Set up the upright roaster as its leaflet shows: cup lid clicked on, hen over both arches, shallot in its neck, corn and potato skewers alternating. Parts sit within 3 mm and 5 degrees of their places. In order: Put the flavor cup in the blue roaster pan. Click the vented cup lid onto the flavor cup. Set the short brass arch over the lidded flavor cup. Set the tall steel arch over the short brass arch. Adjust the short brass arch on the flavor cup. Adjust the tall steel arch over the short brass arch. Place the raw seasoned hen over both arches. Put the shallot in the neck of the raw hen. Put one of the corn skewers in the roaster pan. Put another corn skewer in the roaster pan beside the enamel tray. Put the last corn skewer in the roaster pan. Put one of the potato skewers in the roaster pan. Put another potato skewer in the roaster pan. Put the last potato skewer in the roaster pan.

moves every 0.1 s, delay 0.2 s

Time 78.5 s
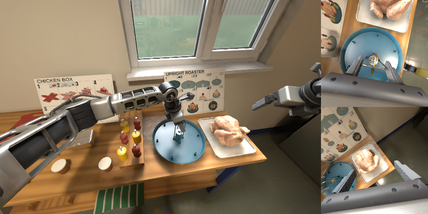C541 R604569325512587548597500475110e627544237 L526607339536593505514500401061e440556307 E506541

L500500500
L500498500
L500496500
L500495500
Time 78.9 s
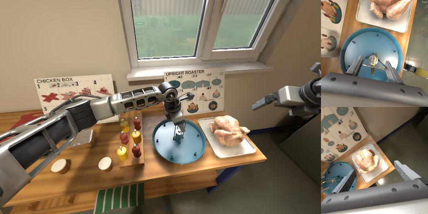C541 R604569325512587548597500475110e627544237 L526607339536593505514500401061e440556307 E506541

L500495500
L500496500
hold
L500499500
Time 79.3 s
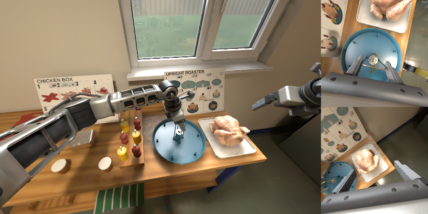C541 R604569325512587548597500475110e627544237 L526605339536593505514500401061e440555307 E506541

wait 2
L500500500500500501500
L501502500500500502500
L501504501500500503500
L500505501
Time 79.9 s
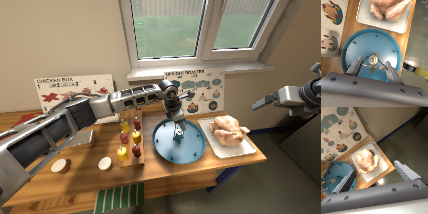C541 R604569325512587548597500475110e627544237 L526605339535594505514500401061e441555308 E506541

L498506500
L498505500500500501500
L499503500
L500502500500500500500
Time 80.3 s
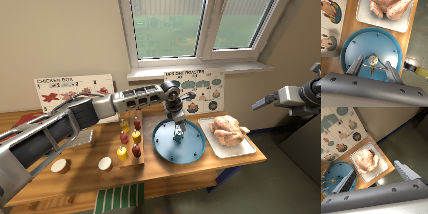C541 R604569325512587548597500475110e627544237 L526607339533594505514500401061e441555307 E506541

hold
L500502500500500499500
hold
hold
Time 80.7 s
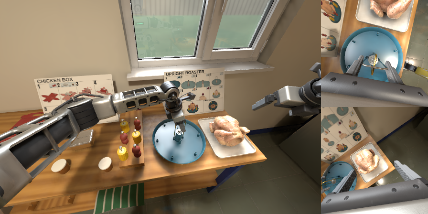C541 R604569325512587548597500475110e627544237 L526607339534594505514500401061e441555307 E506541

L500500500
L500500500500500500500
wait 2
L500500500500500500523
hold
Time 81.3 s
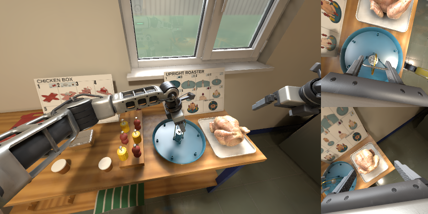C541 R604569325512587548597500475110e627544237 L526607339534594505514500401061e441555307 E506541

hold
hold
hold
L498493500
L494483499
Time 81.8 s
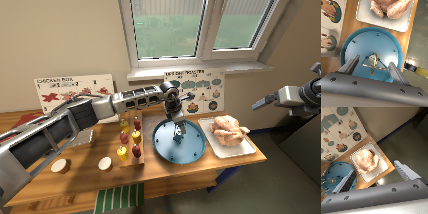C541 R604569325512587548597500475110e627544237 L526607339534594505514500401084e441555307 E506541

L490473498
L488467498
L489470499
L492478499
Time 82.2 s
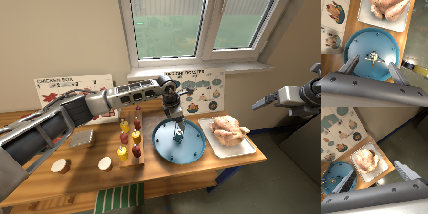C541 R604569325512587548597500475110e627544237 L522596338534594505514500401084e436551308 E506541

L496487499
hold
hold
L497490501500499500500
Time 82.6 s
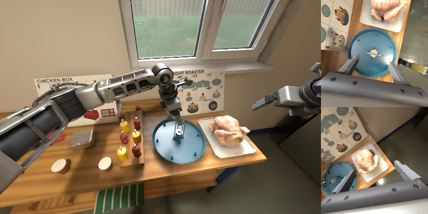C541 R604569325512587548597500475110e627544237 L519590338534594505514500401084e434548309 E506541

L492480503501496500500
L479480509501491499500
L468488514501486498500
L461492517502483498500
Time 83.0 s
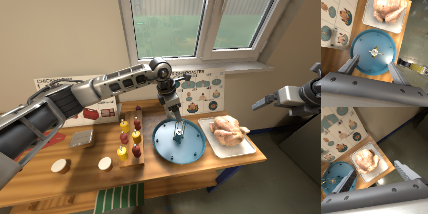C541 R604569325512587548597500475110e627544237 L515584340534594508521501402084e430545309 E506541

L460493517502482499500
L460494515501482499500
L459494513501482499500
L458494511502482498500
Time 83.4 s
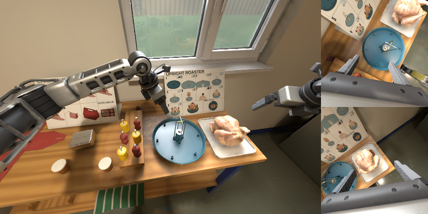C541 R604569325512587548597500475110e627544237 L497580347533592520547502412084e416544305 E506541

L457494509502482498500
L457494507502482499500
L457494506502482499500
L456494504501481499500
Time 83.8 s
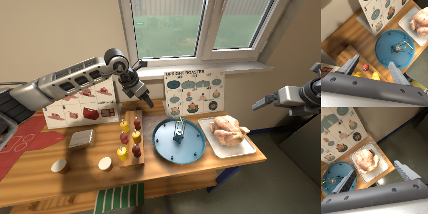C541 R604569325512587548597500475110e627544237 L476577351527591533572503431084e403543298 E506541

L456494502501482499500
L456494500502482499500
L455494498502482498500
L454494496502482498500
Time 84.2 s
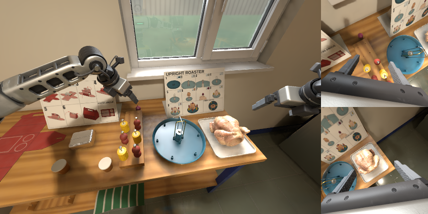C541 R604569325512587548597500475110e627544237 L458575352519589540587503451084e391541288 E506541

L454494495501482499500
L454494493501482499500
L454494491502482499500
L457494491502483499500
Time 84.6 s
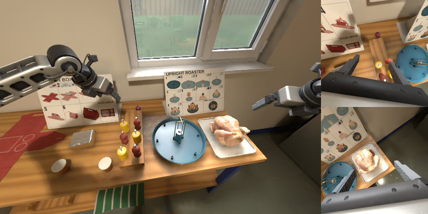C541 R604569325512587548597500475110e627544237 L435572349508588547598501481084e381538276 E506541

L462495492501486499500
L472497494500489499500
L481498496500492499500
L490499498
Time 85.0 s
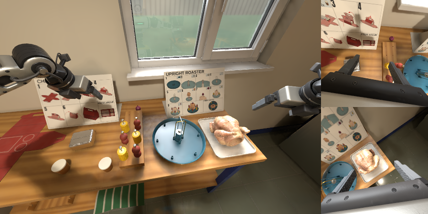C541 R604569325512587548597500475110e627544237 L421570347501587550600500499084e375535265 E506541

hold
L500500500
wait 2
R498501501500499500500
R494503502500497501500
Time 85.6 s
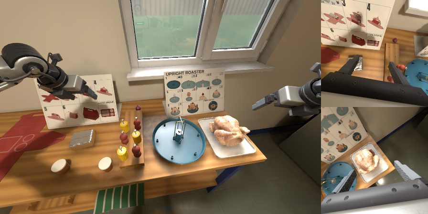C541 R604569325512587548597500475110e627544237 L419569346499587550600499502084e375535263 E506541

R489505503501494502500e498506502
R484507505502492503500e497511502
R478510506502489504500e496514503
R473512507503486504500e495517503
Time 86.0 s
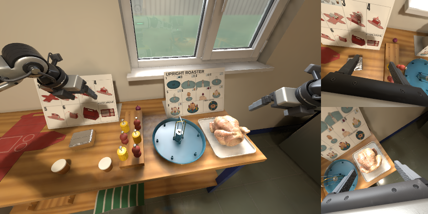C541 R599572327506586550599503483110e626547238 L419569346499587550600499502084e375535263 E506541

R469512507505485506500e493521502
R467512505506484507500e492525499
R466513503507484508500e490527497
R467512502508484508500e488530494
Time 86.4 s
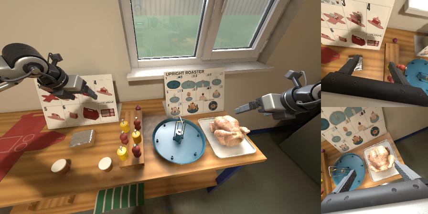C541 R586577329487582555599512507110e623556238 L419569346499587550600499502084e375535263 E506541

R469511501510485509500e486531490
R474510499512488510500e484532484
R480508497513491509500e482532480
R487508496513493508500e480530476
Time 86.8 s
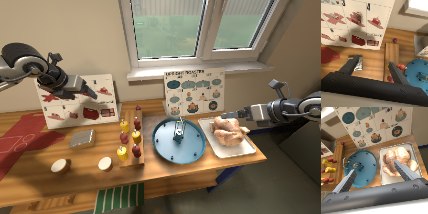C541 R572582330463570561593522531110e617570234 L419569346499587550600499502084e375535263 E506541

R494508494514496507500e479528472
R503508492514500506500e478525467
R510508490513503504500e477521465
R517509488512506501500e477516463
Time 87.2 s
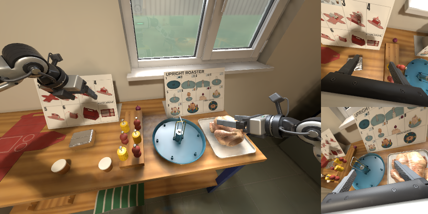C541 R569585327452551571588524541110e608582221 L419569346499587550600499502084e375535263 E506541

R522511486511508499500e477512462
R527512483509509498500e477508463
R529512481508510496500e478504465
R529511480506510495500e479501467
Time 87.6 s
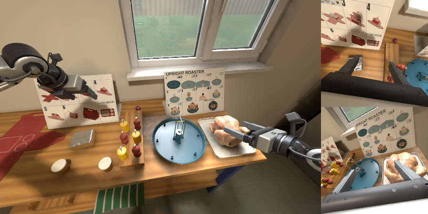C541 R579590320461538584592517535110e597588205 L419569346499587550600499502084e375535263 E506541

R528510480504509494500
R525509480503509494500
R522508482502508494500 L500500500
R518506485501506495500
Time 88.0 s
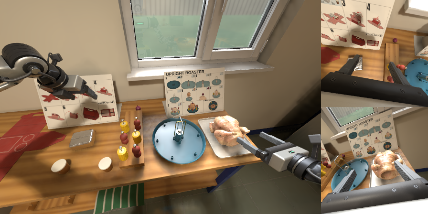C541 R591594311477534591597506522110e589587191 L419570346499587550600499502084e374535263 E506541

R513504490501504497500
R507502494501502498500
R503501497500501499500
hold
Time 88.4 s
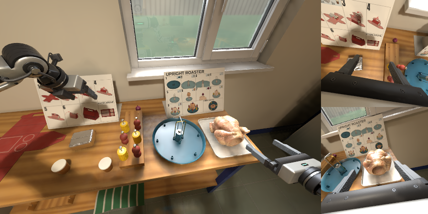C541 R597596306485534593599500515110e586586186 L419569346499587550600499502084e374535263 E506541

hold
R499511502502500501460
R499523504505500501460
R499534505508500501460
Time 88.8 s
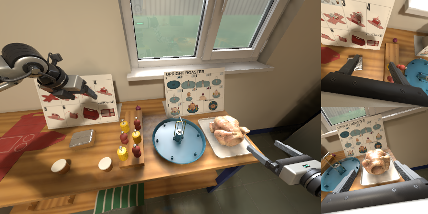C541 R597598306486533593599500515110e585586186 L419569346499587550600499502084e375535263 E506541

R499541507509500501460e473520513
R498540512508500501460e469525523
R497534516506500501460
R496524516504500500482
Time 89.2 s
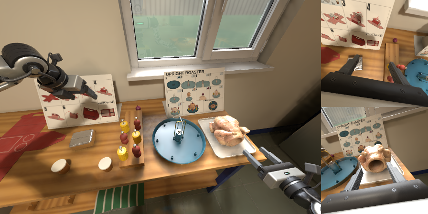C541 R597615310485521597599500515038e574594192 L419569346499587550600499502084e375535263 E506541

R497513514
R499506508
hold
R500500500
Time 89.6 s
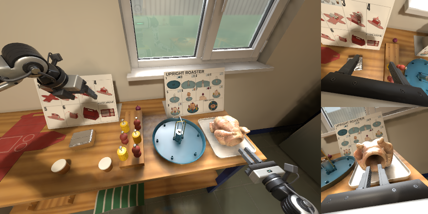C541 R596622316485517597599500515020e570599200 L419569346499587550600499502084e375535263 E506541

hold
R500500501
R499501509
R497503517
R496504521
